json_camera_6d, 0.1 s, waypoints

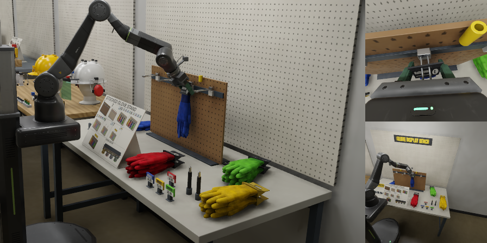R 26 -153 2132, 51 68 52, 54 21 -81, 63. Base. Camera 718, 4 -97 -25
{"arm": {"position": [0.026, -0.153, 2.132], "rotation": [0.668, -0.697, 0.262, 0.541, 0.213, -0.814], "gripper": 0.063}, "base": [0.000, 0.000, 0.000]}

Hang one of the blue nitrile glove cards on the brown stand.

{"arm": {"position": [0.026, -0.152, 2.132], "rotation": [0.670, -0.693, 0.266, 0.541, 0.210, -0.814], "gripper": 0.103}, "base": [0.000, 0.001, 0.000]}
